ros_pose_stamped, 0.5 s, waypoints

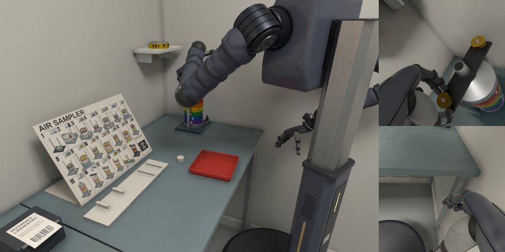R 150 -201 -13, -7 37 -93, 100 -3 -8, 96, tips 15 -12 123, 21 106 124, 4 106 125, -13 107 122, -28 104 102. L 593 71 254, 0 0 -100, -100 5 0, 35, tips 15 -22 124, 24 -72 125, 7 -71 125, -10 -41 66, -22 -39 60. Camera -404 827 572, 73 -56 -40, -61 -79 -1
right_pose: {position: {x: 0.1499, y: -0.2012, z: -0.0128}, orientation: {x: -0.708, y: -0.679, z: -0.106, w: 0.160}}
right_gripper: {position: 0.0960}
right_thumb: {thumb_x: 0.0149, thumb_y: -0.0121, thumb_z: 0.1231}
right_index: {index_x: 0.0211, index_y: 0.1057, index_z: 0.1242}
right_middle: {middle_x: 0.0040, middle_y: 0.1064, middle_z: 0.1253}
right_ring: {ring_x: -0.0125, ring_y: 0.1067, ring_z: 0.1216}
right_little: {little_x: -0.0282, little_y: 0.1044, little_z: 0.1022}
left_pose: {position: {x: 0.5927, y: 0.0708, z: 0.2537}, orientation: {x: 0.689, y: -0.725, z: -0.001, w: 0.002}}
left_gripper: {position: 0.0347}
left_thumb: {thumb_x: 0.0146, thumb_y: -0.0220, thumb_z: 0.1242}
left_index: {index_x: 0.0238, index_y: -0.0720, index_z: 0.1250}
left_middle: {middle_x: 0.0068, middle_y: -0.0715, middle_z: 0.1250}
left_ring: {ring_x: -0.0098, ring_y: -0.0406, ring_z: 0.0663}
left_little: {little_x: -0.0217, little_y: -0.0389, little_z: 0.0597}

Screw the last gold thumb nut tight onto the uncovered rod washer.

right_pose: {position: {x: 0.1499, y: -0.2013, z: -0.0128}, orientation: {x: -0.708, y: -0.679, z: -0.106, w: 0.160}}
right_thumb: {thumb_x: 0.0149, thumb_y: -0.0120, thumb_z: 0.1231}
right_index: {index_x: 0.0211, index_y: 0.1056, index_z: 0.1243}
right_middle: {middle_x: 0.0039, middle_y: 0.1063, middle_z: 0.1253}
right_ring: {ring_x: -0.0126, ring_y: 0.1067, ring_z: 0.1216}
left_pose: {position: {x: 0.5915, y: 0.0714, z: 0.2545}, orientation: {x: 0.689, y: -0.725, z: -0.001, w: 0.002}}
left_gripper: {position: 0.0147}
left_thumb: {thumb_x: 0.0146, thumb_y: -0.0340, thumb_z: 0.1242}
left_index: {index_x: 0.0238, index_y: -0.0610, index_z: 0.1250}
left_middle: {middle_x: 0.0068, middle_y: -0.0605, middle_z: 0.1250}
left_ring: {ring_x: -0.0098, ring_y: -0.0406, ring_z: 0.0664}
left_little: {little_x: -0.0215, little_y: -0.0389, little_z: 0.0597}
